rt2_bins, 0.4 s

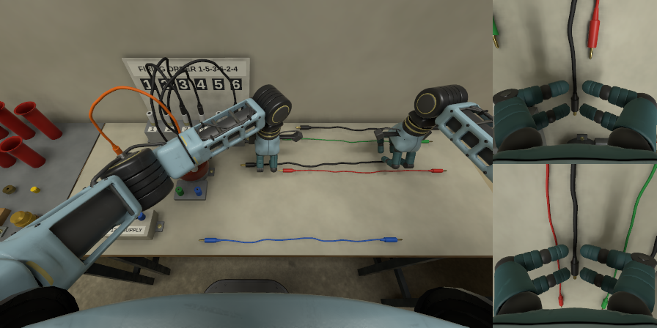R 498 -429 29, 0 0 -100, 100 3 0, 13, tips 19 -15 107, 19 14 107, -19 14 107, -19 -14 107. L 487 -56 28, 0 0 -100, -100 -2 0, 14, tips 19 16 107, 19 -15 107, -19 -14 107, -19 14 107. Base. Head 0 57. Camera 124 -2 571, 54 0 -84, 0 -100 0

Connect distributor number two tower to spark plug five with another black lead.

0 128 127 106 128 128 128 234 128 128 129 128 129 129 128 128 129 128 127 129 128 128 107 127 129 129 232 128 127 128 128 128 129 128 128 129 128 128 129 128 128 128 128 128
